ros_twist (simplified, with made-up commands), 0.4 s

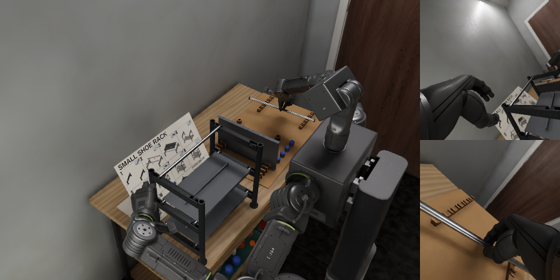R 516 -614 79, 7 7 -100, 5 -100 -7, 8, tips 9 29 103, 18 48 105, 4 51 106, -8 34 55, -18 33 50. L 408 414 442, 30 -61 -73, -61 47 -64, 31, tips 8 -18 104, 18 -61 105, 4 -62 105, -8 -34 56, -18 -33 50. Base. Camera -205 983 1407, 44 -60 -67, -81 -59 0

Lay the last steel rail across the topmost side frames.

right_twist: {linear: {x: 0.002, y: 0.002, z: 0.058}, angular: {x: 0.02, y: 0.02, z: 0.13}}
right_gripper: {position: 0.000}
right_thumb: {thumb_x: 0.007, thumb_y: 0.018, thumb_z: -0.003}
right_index: {index_x: 0.000, index_y: 0.000, index_z: 0.000}
right_middle: {middle_x: -0.002, middle_y: -0.003, middle_z: -0.002}
right_ring: {ring_x: 0.000, ring_y: 0.000, ring_z: 0.000}
right_little: {little_x: 0.000, little_y: 0.000, little_z: 0.000}
left_twist: {linear: {x: 0.000, y: 0.000, z: 0.000}, angular: {x: 0.00, y: 0.00, z: 0.00}}
left_gripper: {position: 0.031}
left_thumb: {thumb_x: 0.000, thumb_y: 0.000, thumb_z: 0.000}
left_index: {index_x: 0.000, index_y: 0.000, index_z: 0.000}
left_middle: {middle_x: 0.000, middle_y: 0.000, middle_z: 0.000}
left_ring: {ring_x: 0.000, ring_y: 0.000, ring_z: 0.000}
left_little: {little_x: 0.000, little_y: 0.000, little_z: 0.000}
cmd_vel: {linear: {x: 0.000, y: 0.000}, angular: {z: 0.000}}
